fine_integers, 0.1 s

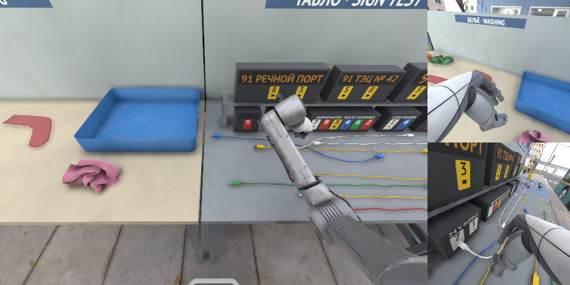R 688 -327 914, 32 8 -95, 14 -99 -4, 12, tips 16 30 122, 18 71 124, 7 47 80, -11 44 71. L 453 645 1103, 41 -49 -77, -77 -64 0, 28, tips 15 -29 134, 25 -72 136, 6 -72 135, -11 -73 131. Base. Head 0 46. Camera 135 5 1434, 69 0 -72, 0 -100 0
68834,-32707,91352,-30309,-2065,-5001,1247,1629,3011,12242,1789,7096,12379,699,4659,8013,-1074,4392,7092,45257,64466,110308,24572,-11438,8893,2750,1496,-2862,13402,2473,-7233,13556,636,-7233,13537,-1114,-7291,13131,0,0,0,-9,8009

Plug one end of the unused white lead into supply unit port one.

69044,-35947,91315,-28933,-5650,-5523,1293,1653,2965,12251,1783,7112,12378,696,4663,8028,-1072,4392,7102,45205,64185,110534,24601,-11464,8896,2808,1469,-2809,13431,2473,-7251,13560,637,-7265,13541,-1115,-7286,13134,0,0,0,-12,8009
